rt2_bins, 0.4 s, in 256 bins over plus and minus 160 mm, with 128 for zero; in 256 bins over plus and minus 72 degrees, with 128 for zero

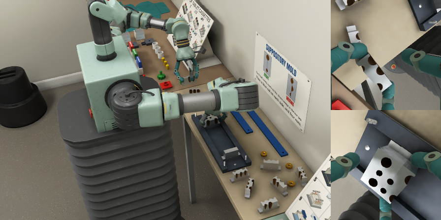R 419 96 53, 0 43 -90, 0 -90 -43, 73, tips 0 -45 146, 39 21 147, -39 22 146. L 407 324 124, 0 -42 -91, 0 -91 42, 53, tips 0 31 145, 34 -15 146, -33 -15 146. Base. Camera -49 -1193 1164, 16 78 -61, 96 -28 -10

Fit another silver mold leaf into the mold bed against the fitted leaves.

0 128 127 140 128 128 129 103 128 127 128 129 129 128 127 129 128 128 128 128 128 128 128 185 128 128 128 128 128 128 128 128 128 128 128 128
